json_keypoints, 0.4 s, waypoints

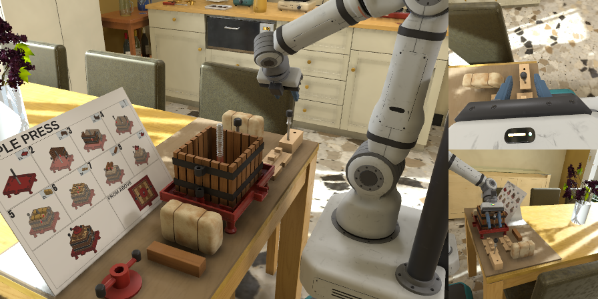R 348 -178 207, -2 -68 -74, -100 -1 3, 45. Camera -9 914 625, 40 -79 -46, -89 -46 0
{"arm": {"points": [350.2, -97.3, 295.7, 380.3, -178.2, 206.2, 314.9, -178.6, 208.4]}}

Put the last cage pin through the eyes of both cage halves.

{"arm": {"points": [349.4, -130.6, 228.7, 379.4, -211.5, 139.1, 314.0, -211.7, 141.2]}}
